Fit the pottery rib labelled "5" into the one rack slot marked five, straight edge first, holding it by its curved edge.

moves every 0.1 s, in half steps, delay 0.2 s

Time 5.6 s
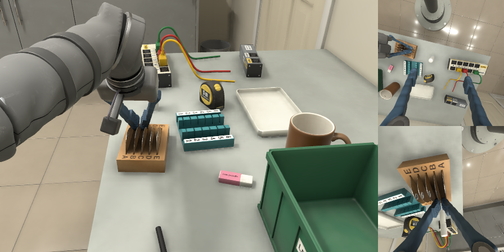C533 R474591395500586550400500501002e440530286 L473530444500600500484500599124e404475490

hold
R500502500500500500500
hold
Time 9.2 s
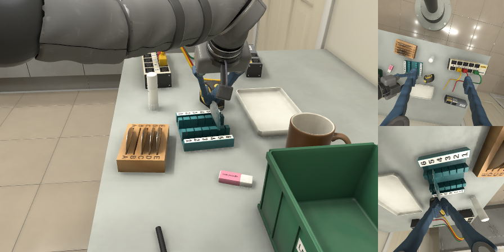C533 R512586415492586550401500484000e454518329 L473530444500600500484500599124e404475490

R500514500
R500514500
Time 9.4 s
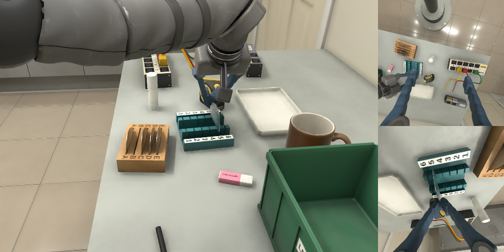C533 R512587415492586550401500484000e454518329 L473530444500600500484500599124e404475490

R500514500
R500514500
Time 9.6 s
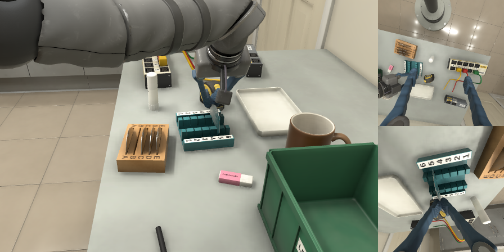C533 R512588415492586550401500484000e454518330 L473530444500600500484500599124e404475490

R500514500
R500514500
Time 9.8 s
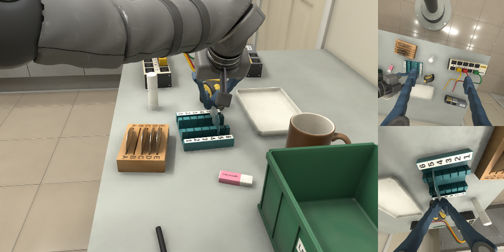C533 R512590415492586550401500484000e454519330 L473530444500600500484500599124e404475490

hold
hold
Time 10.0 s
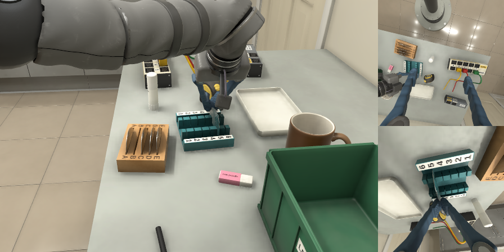C533 R512591415492586550401500484000e453519331 L473530444500600500484500599124e404475490

R500500500
hold
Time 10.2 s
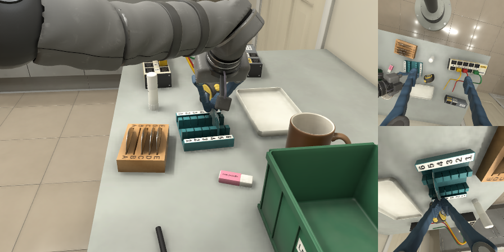C533 R512591415492586550401500484000e453519331 L473530444500600500484500599124e404475490

hold
hold
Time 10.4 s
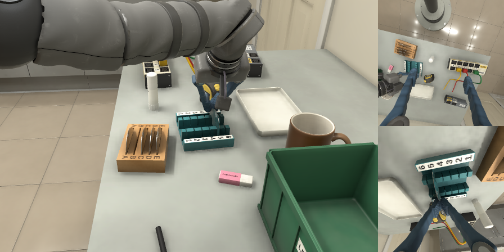C533 R512591415492586550401500484000e453519331 L473530444500600500484500599124e404475490

hold
hold
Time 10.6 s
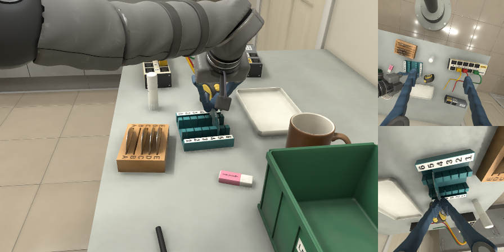C533 R512591415492586550401500484000e453519331 L473530444500600500484500599124e404475490

R500500500500500500512
hold
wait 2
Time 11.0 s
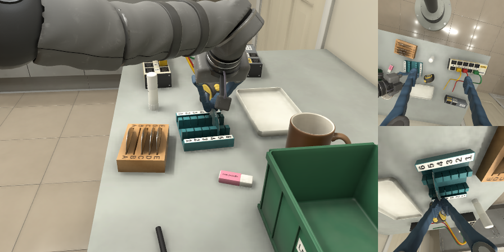C533 R512591415492586550401500484001e453519331 L473530444500600500484500599124e404475490

hold
R502494502
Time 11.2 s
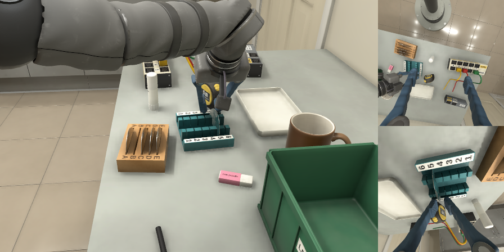C533 R512591415492586550401500484018e453519331 L473530444500600500484500599124e404475490

R500484504
R499466508
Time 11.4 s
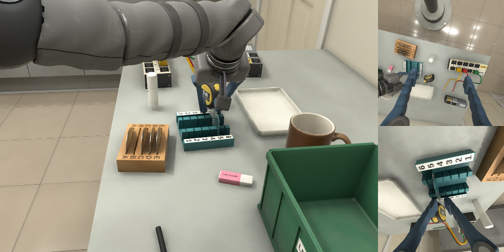C533 R512591415492586550401500484018e453519331 L473530444500600500484500599124e404475490

R499446510
R499422510
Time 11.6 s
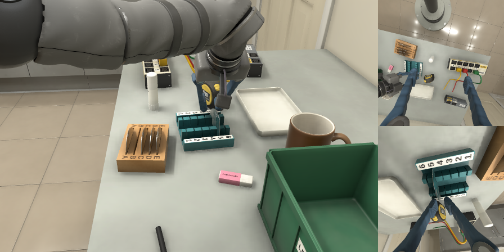C533 R512589415492586550401500485018e454519330 L473530444500600500484500599124e404475490

R497404508
R498396506
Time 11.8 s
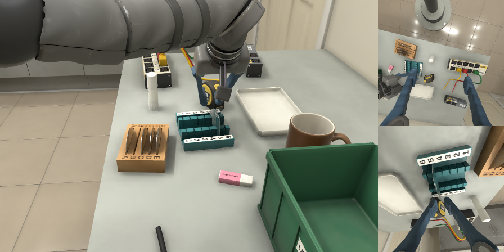C533 R512584416493586550401500485018e455517329 L473530444500600500484500599124e404475490

R498400502
R500416502
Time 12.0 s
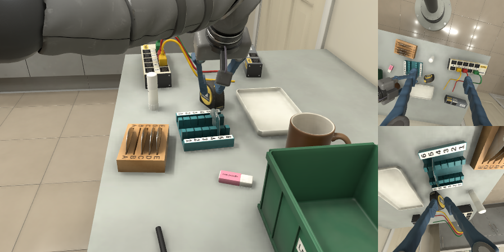C533 R512576417493586550401501485018e456515327 L473530444500600500484500599124e404475490

R500438500
R500460500
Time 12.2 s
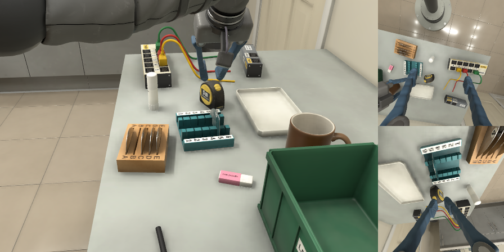C533 R512569417493586550401501485018e457513325 L473530444500600500484500599124e404475490

hold
hold
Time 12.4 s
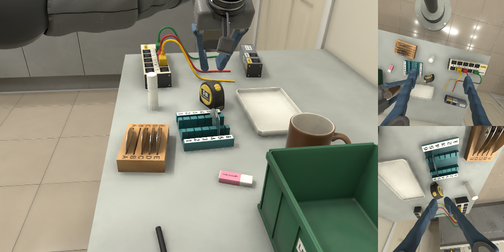C533 R512565417493586550401500485018e458511325 L473530444500600500484500599124e404475490

R500496500
hold
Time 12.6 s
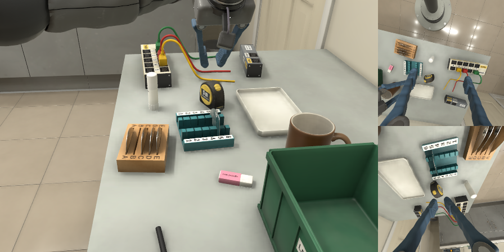C533 R512564417492586550401500484018e458511325 L473530444500600500484500599124e404475490

hold
hold
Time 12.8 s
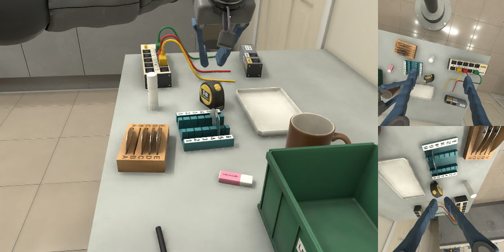C533 R512563417492586550401500484018e458511325 L473530444500600500484500599124e404475490

hold
hold
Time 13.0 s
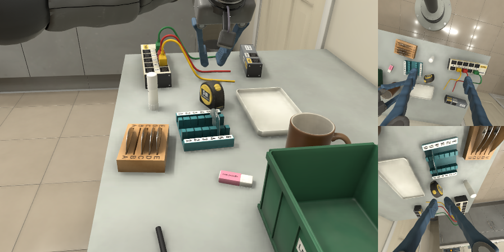C533 R512563417492586550401500484018e458511325 L473530444500600500484500599124e404475490

hold
hold
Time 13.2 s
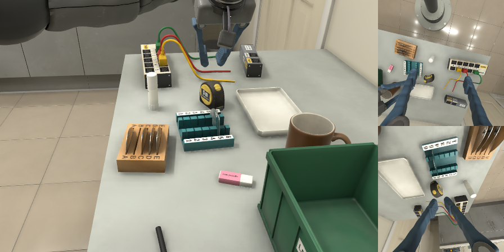C533 R512563417492586550401500484018e458511325 L473530444500600500484500599124e404475490

hold
hold
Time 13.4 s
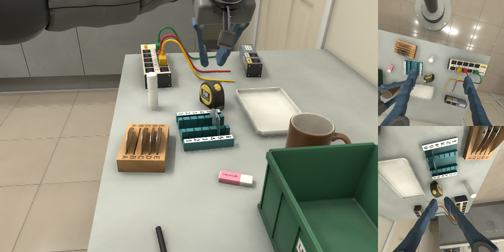C533 R512563417492586550401500484018e458511325 L473530444500600500484500599124e404475490

done
